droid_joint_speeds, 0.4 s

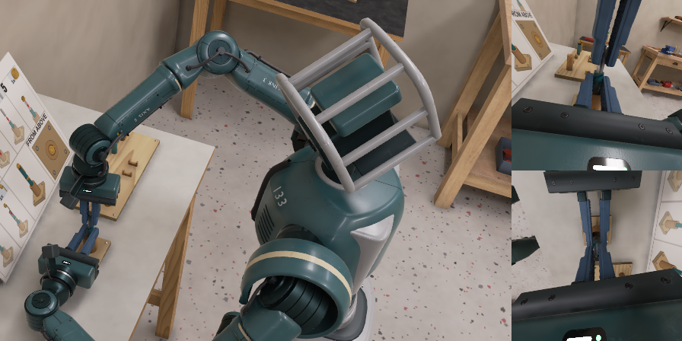R joints 116 -4 -128 73 -50 65 138, 488 39 992, -1 0 -100, 98 19 -1, 9. L joints 34 31 -42 78 134 -63 88, 488 44 950, 1 -100 0, -100 -1 0, 14. Torso joints 418. Base. Camera 112 881 2048, 6 -73 -68, -95 -24 18

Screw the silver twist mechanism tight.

[0.00, 0.00, 0.00, -0.01, 0.01, 0.00, 0.05, 1.00, 0.00, 0.00, 0.00, 0.00, 0.00, 0.00, 0.00, 1.00, 0.000, 0.000, 0.000, 0.000]
